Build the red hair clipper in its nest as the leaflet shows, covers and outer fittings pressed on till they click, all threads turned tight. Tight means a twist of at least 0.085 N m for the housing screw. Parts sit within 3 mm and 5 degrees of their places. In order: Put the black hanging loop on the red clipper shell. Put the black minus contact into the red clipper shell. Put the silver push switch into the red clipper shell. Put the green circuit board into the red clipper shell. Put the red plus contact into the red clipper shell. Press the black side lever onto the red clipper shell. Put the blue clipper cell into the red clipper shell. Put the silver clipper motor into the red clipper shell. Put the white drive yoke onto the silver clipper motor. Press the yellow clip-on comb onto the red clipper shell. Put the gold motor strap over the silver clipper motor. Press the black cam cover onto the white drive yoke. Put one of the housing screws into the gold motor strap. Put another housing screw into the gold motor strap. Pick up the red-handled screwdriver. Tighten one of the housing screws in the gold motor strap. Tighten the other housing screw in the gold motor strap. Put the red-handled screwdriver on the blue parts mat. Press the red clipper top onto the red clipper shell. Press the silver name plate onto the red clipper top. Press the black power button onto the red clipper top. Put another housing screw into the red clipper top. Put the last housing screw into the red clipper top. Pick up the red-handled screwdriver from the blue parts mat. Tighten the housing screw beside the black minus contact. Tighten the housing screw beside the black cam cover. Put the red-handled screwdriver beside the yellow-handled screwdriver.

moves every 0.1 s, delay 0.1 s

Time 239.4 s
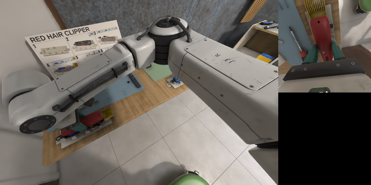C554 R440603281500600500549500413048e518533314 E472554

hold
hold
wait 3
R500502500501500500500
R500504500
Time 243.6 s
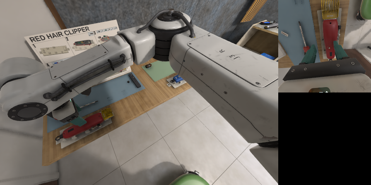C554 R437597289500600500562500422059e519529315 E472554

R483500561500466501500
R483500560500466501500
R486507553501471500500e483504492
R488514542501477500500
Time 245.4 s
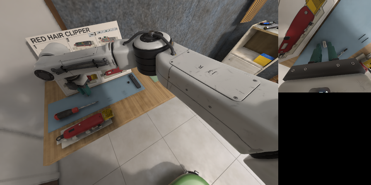C554 R426611327501600500598500482024e510539309 E472554

R500508499
R500505500
hold
hold
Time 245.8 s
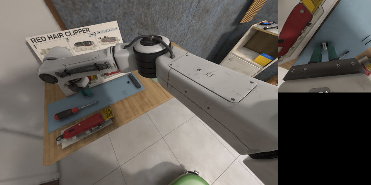C554 R426613327500600500598500482024e510540309 E472554

R500500500500500500477
hold
hold
hold
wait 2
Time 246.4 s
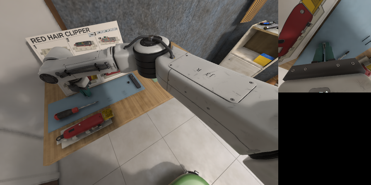C554 R426613327500600500598500482011e510541309 E472554

hold
hold
R501487500
R501474499e502484504
R500465494500502500500e503479504
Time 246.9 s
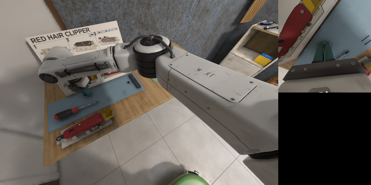C554 R427612327500600500598500482010e510540310 E472554

R500466486500506500500e504479505
R502474470500515500500e507485505
R504486454499523499500
R503493445499527500500
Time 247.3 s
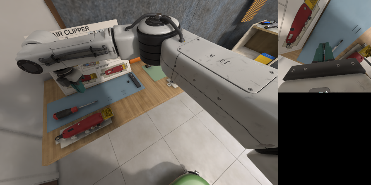C554 R427597320499600501596501471010e513530312 E472554

R503500442500528500500
R504500442500529500500
R504500442499529500500e492493496
R503501445499527500500e489493494
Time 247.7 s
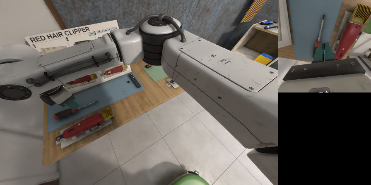C554 R428596296499600501577501436010e513531312 E472554

R503503451499524500500e487498493
R502511467499516500500e492507495
R501516485500508500500
R500512496
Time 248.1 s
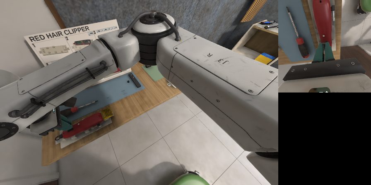C554 R429598276500600501551501414010e509530310 E472554

hold
hold
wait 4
R500500500499500499500
R500501499
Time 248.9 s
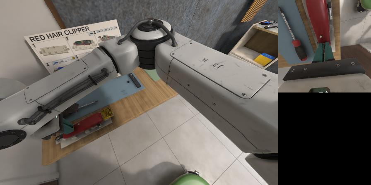C554 R429601275499600501549501413010e508532309 E472554

R500502499
R500503500
R500503500
R500502500
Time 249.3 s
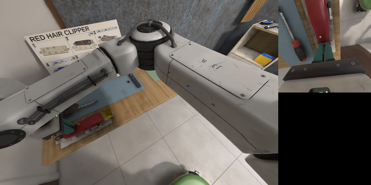C554 R429602275500600500549500413010e508533309 E472554

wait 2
R500504500
R500507500
R501510500
R501514500
R501515500
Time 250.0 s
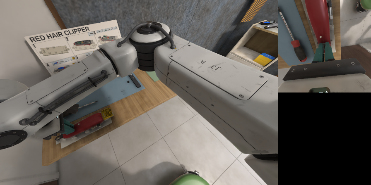C554 R429603275500600500550500413010e507533309 E472554

R501513500
R501509500
R501504500
R501501500
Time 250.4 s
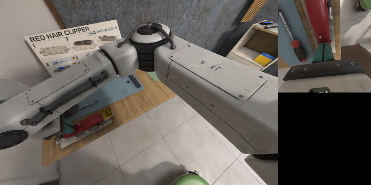C554 R429603275500600500549500413010e508534309 E472554

R500498500
R500497500
hold
hold
R500498500500500500510
R500499500500500500509
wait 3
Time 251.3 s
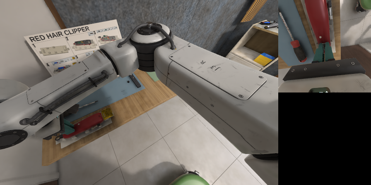C554 R429603275500600500549500413010e508534309 E472554

hold
hold
hold
R503488502e502489502
R507477508500500500508
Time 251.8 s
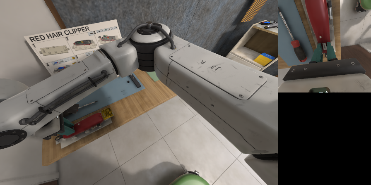C554 R429602275500600500549499413019e508532309 E472554

R518480525
R530492541
R537499550e546497521
R537500551e546495518
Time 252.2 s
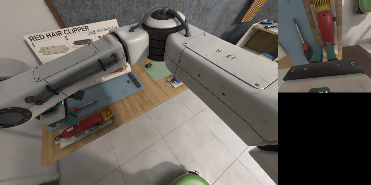C554 R439595288500600500549500413019e522528316 E472554

R537500552e546496515
R538501552e545499512
R538500551e543499509
R538499551e540499506
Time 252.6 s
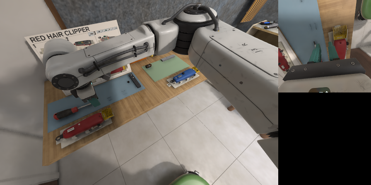C554 R453596307500600499549499413027e537528321 E472554

R538499551e539499505
R537499552e535498502
R537500552e531499501
R537501550e529501500
